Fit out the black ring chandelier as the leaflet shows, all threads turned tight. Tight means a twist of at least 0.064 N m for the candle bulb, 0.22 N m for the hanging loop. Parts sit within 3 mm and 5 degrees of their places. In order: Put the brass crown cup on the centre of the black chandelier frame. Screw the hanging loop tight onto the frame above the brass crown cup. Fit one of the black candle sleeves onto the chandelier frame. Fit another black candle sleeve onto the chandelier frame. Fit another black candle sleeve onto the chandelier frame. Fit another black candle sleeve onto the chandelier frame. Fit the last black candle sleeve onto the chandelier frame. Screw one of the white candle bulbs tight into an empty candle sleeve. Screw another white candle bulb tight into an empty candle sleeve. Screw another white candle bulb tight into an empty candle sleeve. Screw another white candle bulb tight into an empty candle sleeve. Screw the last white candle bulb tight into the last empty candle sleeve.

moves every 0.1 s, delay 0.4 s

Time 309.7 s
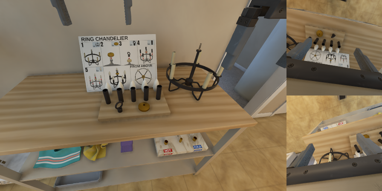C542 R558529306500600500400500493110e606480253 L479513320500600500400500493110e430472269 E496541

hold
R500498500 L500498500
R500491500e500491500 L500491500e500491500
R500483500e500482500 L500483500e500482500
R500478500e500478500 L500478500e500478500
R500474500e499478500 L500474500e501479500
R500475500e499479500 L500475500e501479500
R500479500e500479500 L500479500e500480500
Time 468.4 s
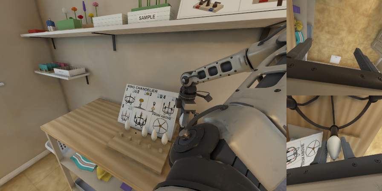C524 R550588367500600500496500400034e581500311 L415519257500600500453500412110e432478188 E438524

hold
hold
R500491501500492500500
R500481501500482500500
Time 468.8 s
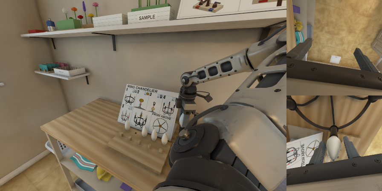C524 R550588367500600500495500400047e581500311 L415519257500600500453500412110e432478189 E438524

R501470500500473500500e508503489
R501462500500466500500e509505488
R500461500500464500500e510511492
R497465501500466500500e513522499
R492478505500472500500e510524509
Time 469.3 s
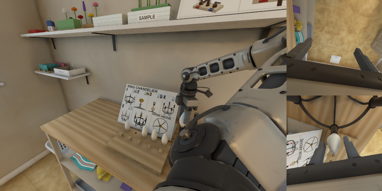C524 R550580367500600500520500402047e583500308 L415519257500600500453500412110e432478189 E438524

R485492509500478500500e501516518
R474505514500481500500
R464515518500483500500
R457522522500483500500
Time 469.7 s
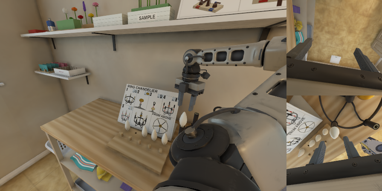C524 R548565368500600500565501424047e587508307 L415519257500600500453500412110e432478189 E438524

R453525525500481500500
R451526525500480500500e472527545
R451526525500480500500
R451525526501480500500
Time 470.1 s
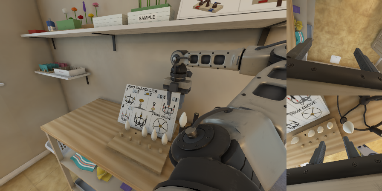C524 R534571376500600500583500445047e581513322 L415519257500600500453500412110e432478189 E438524

R451525526501480501500
R451525526501480501500
R451526526501480500500
R451526526501480500500
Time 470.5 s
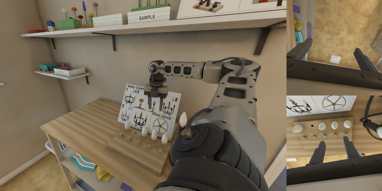C524 R512582387500600499596500473047e567526341 L415519257500600500453500412110e432478188 E438524

R452524525501480500500
R459523521501482500500
R468523517501485500500
R481522511502490500500
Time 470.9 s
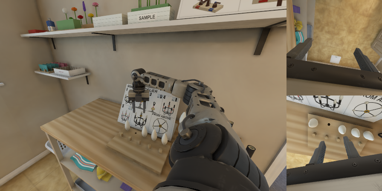C524 R490594398499600499600501504047e544549352 L415519257500600500453500412110e432478188 E438524

R492519506502494500500
R499511503501497500500
hold
R500500501
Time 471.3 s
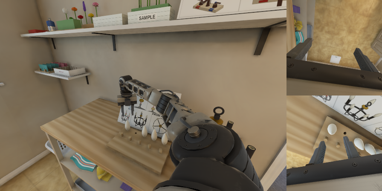C524 R476604405500600499596500527047e525557353 L415519257500600500453500412110e432478188 E438524

hold
R500501501
R500509500
R501519500
R501525500
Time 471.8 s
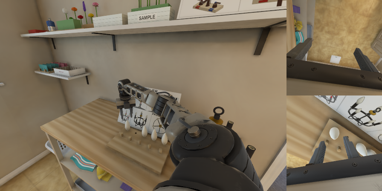C524 R475607406500600500596500529047e524558353 L415519257500600500453500412110e432478189 E438524

R500527500
R499528500
R500526500
R500520501
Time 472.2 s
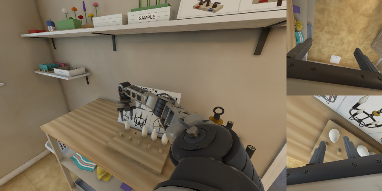C524 R475615406500600500596500529047e524560352 L415519257500600500453500412110e432478189 E438524

R500513500
R500506500
hold
hold
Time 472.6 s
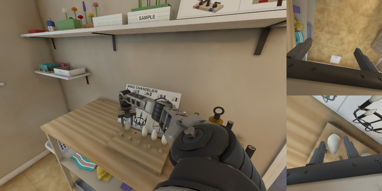C524 R475626406500600500596500529047e521564351 L415519257500600500453500412110e432478189 E438524

R500500500501500501484
hold
R500500500500500500500
hold
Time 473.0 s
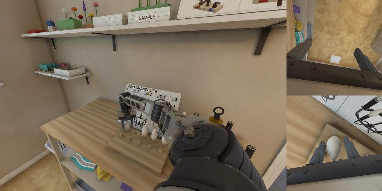C524 R475627406500600500596500529047e521564351 L415519257500600500453500412110e432478189 E438524

hold
R501500500500500500496
hold
hold
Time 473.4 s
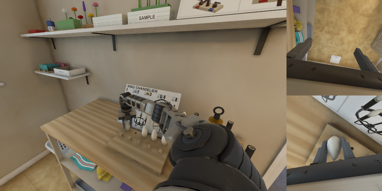C524 R475627406499600501596501529034e522564351 L415519257500600500453500412110e432478189 E438524

hold
R500488500
R500475500
R504462499500498500500
R511455498500495500500
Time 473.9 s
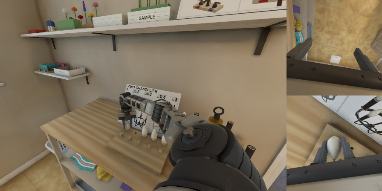C524 R475627406499600501596501529034e522564351 L415519257500600500453500412110e432478189 E438524

R524458495499490500500
R537466492499486500500
R548475489500481500500
R554481488500478500500
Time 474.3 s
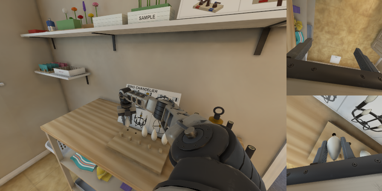C524 R477615406499600501595500531034e528559352 L415519257500600500453500412110e432478189 E438524

R556484487499477500500
R557485487499476500500
R557485487499477500500e537448476
R557485488499477500500
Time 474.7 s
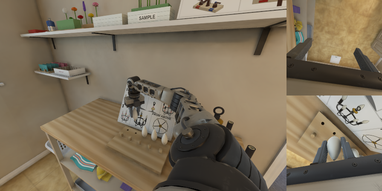C524 R494601402499600501584500554034e550546350 L415519257500600500453500412110e432478189 E438524

R557486488500477500500
R557485488500477499500
R556484488500477499500
R556485488500477500500
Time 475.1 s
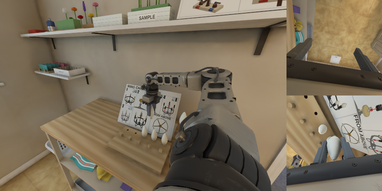C524 R519594396499600500560501580034e567524340 L415519257500600500453500412110e432478189 E438524

R557485487499476500500e522493471
R557485487499476499500
R556485488500477499500
R556485488500477500500
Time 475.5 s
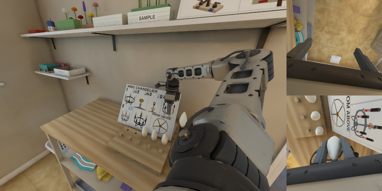C524 R545587391499600500529500596034e578513327 L415519257500600500453500412110e432478189 E438524

R556485488500476500500
R557485488500476499500
R557485488500476499500
R555485488500477500500
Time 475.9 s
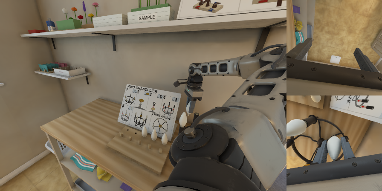C524 R570581385499600500494500600034e586512314 L415519257500600500453500412110e432478189 E438524

R552489489500478499500
R546495490500479499500
R535506492500481499500
R523518495500484499500
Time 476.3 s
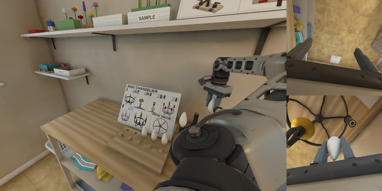C524 R595574380499600500459500591034e590514307 L415519257500600500453500412110e432478189 E438524

R512522498500488499500
R505520500500493500500
R501511500500497500500
R500503500
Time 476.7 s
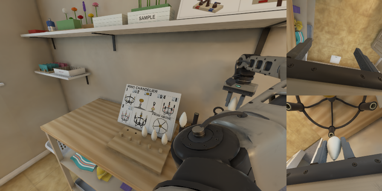C524 R613574375500600500434500575034e592519307 L415519257500600500453500412110e432478189 E438524

hold
hold
hold
R500502500499500500500
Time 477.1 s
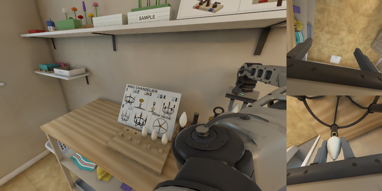C524 R616581375500600500427500568034e593522307 L415519257500600500453500412110e432478188 E438524

R500505500
R499506500
R499506500
R500505500
R500505500e502507501
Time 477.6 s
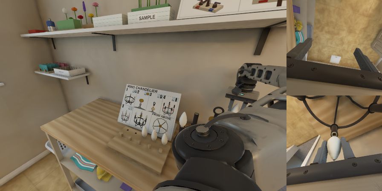C524 R616582375500600499427501568034e593522307 L415519257500600500453500412110e432478189 E438524

R500506500
R500505500
R500503500
hold
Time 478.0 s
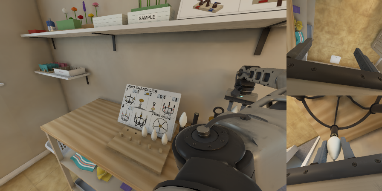C524 R616584375500600499427501568034e593524307 L415519257500600500453500412110e432478189 E438524

hold
hold
hold
R499501500
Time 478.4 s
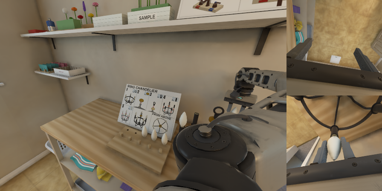C524 R616586375500600499427501568034e593525307 L415519257500600500453500412110e432478189 E438524

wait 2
R499501500499512501500
R499501500499527501500
R499501500500540500500
R499501501500549500500
R499501501499553500500
R499501501499555500500
R499501501499555500500
